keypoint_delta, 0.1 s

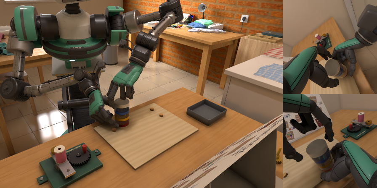R -70 450 648, 78 61 -10, -13 -1 -99, 47, tips 15 5 124, 15 89 125, 6 44 74, -10 40 66, -22 39 60. L -55 374 650, 0 100 1, 67 -1 74, 70, tips 14 -5 124, 24 -89 125, 6 -89 125, -10 -40 66, -21 -39 60. Base. Camera 478, 2 47 88, 100 -4 0

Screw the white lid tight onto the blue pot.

R500499500i500501500m500500500r500500500l501500500 L499500500472501516527501482t500500500i500499500m500500500r500500499l501500499 B500500500
